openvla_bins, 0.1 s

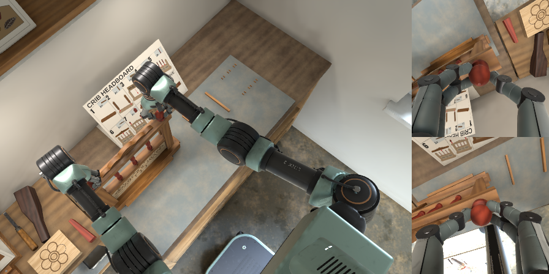R -164 -80 1156, 0 37 93, 88 -44 18, 21, tips 0 -20 144, 12 17 145, -12 19 146. L -381 151 1063, 0 36 93, -96 27 -10, 22, tips 0 20 145, 12 -20 146, -12 -17 145. Base. Camera 1415, 0 -36 -93

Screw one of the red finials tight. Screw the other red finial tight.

128 128 128 128 128 128 17 128 122 130 128 132 129 128 133 129 128 128 128 128 128 128 19 128 134 130 128 123 129 128 124 129 128 128 128
